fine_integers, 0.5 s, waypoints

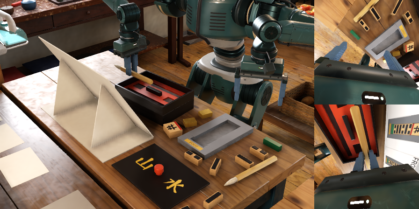R 402 -98 130, 0 -1 -100, 100 -2 0, 16. L 333 370 170, 1 0 -100, 47 -88 0, 110. Base. Camera 1236 871 745, -60 -61 -51, -70 71 -2
40191,-9769,13025,22369,21960,-107,1647,33297,36961,16988,-30446,-7609,-94,11000,0,0,0

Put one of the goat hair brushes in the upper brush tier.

40711,-2893,9977,22296,22077,16,0,33295,36962,16995,-30454,-7612,-90,11000,3,-2,0
